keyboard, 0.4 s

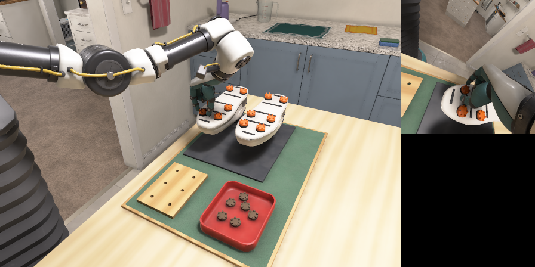R -9 430 768, 0 100 0, -71 0 70, 17, tips 15 24 125, 15 69 126, 6 43 74, -10 40 66, -21 39 59. Base. Camera 1445, -2 56 83, 100 4 0

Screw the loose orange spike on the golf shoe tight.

> e1 x17 thumb 0 7 0 index 0 -6 0
